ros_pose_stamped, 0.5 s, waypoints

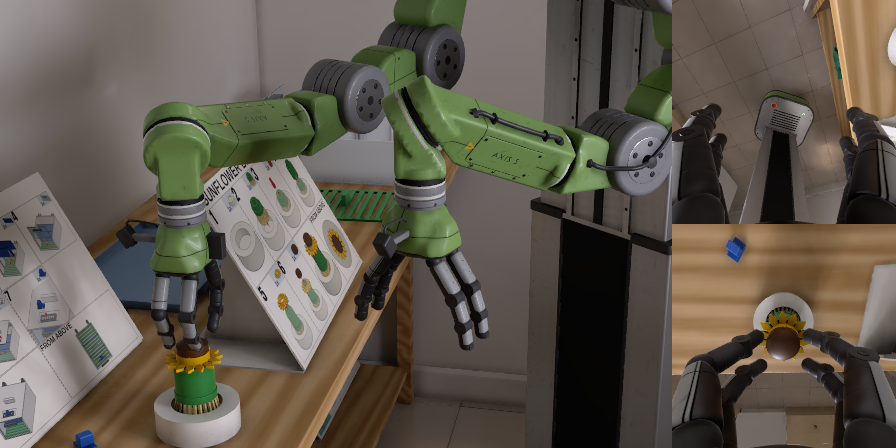R 600 -98 141, 0 0 -100, -79 -62 0, 40, tips 19 -28 146, 18 28 146, -18 28 147, -18 -28 147. L 413 133 181, 0 0 -100, 29 -96 0, 126, tips 18 74 147, 18 -74 147, -18 -74 147, -18 74 147. Base. Camera 1223 1065 757, -56 -76 -34, -80 60 -3
right_pose: {position: {x: 0.6003, y: -0.0978, z: 0.1413}, orientation: {x: -0.899, y: 0.437, z: -0.002, w: 0.002}}
right_gripper: {position: 0.0396}
right_thumb: {thumb_x: 0.0186, thumb_y: -0.0280, thumb_z: 0.1462}
right_index: {index_x: 0.0184, index_y: 0.0276, index_z: 0.1464}
right_middle: {middle_x: -0.0184, middle_y: 0.0276, middle_z: 0.1466}
right_ring: {ring_x: -0.0184, ring_y: -0.0278, ring_z: 0.1468}
left_pose: {position: {x: 0.4127, y: 0.1333, z: 0.1813}, orientation: {x: 0.989, y: 0.146, z: 0.001, w: 0.001}}
left_gripper: {position: 0.1261}
left_thumb: {thumb_x: 0.0184, thumb_y: 0.0740, thumb_z: 0.1466}
left_index: {index_x: 0.0184, index_y: -0.0741, index_z: 0.1465}
left_middle: {middle_x: -0.0184, middle_y: -0.0741, middle_z: 0.1465}
left_ring: {ring_x: -0.0184, ring_y: 0.0741, ring_z: 0.1465}
base: {forward: 0.0000, left: 0.0000, turn_left: 0.000}

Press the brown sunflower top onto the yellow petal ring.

right_pose: {position: {x: 0.5307, y: -0.0992, z: 0.1903}, orientation: {x: -0.899, y: 0.437, z: -0.001, w: 0.001}}
right_gripper: {position: 0.0601}
right_thumb: {thumb_x: 0.0186, thumb_y: -0.0383, thumb_z: 0.1462}
right_index: {index_x: 0.0184, index_y: 0.0376, index_z: 0.1464}
right_middle: {middle_x: -0.0184, middle_y: 0.0377, middle_z: 0.1466}
right_ring: {ring_x: -0.0184, ring_y: -0.0378, ring_z: 0.1468}
left_pose: {position: {x: 0.4126, y: 0.1334, z: 0.1812}, orientation: {x: 0.989, y: 0.146, z: 0.001, w: 0.001}}
base: {forward: 0.0001, left: 0.0000, turn_left: 0.000}
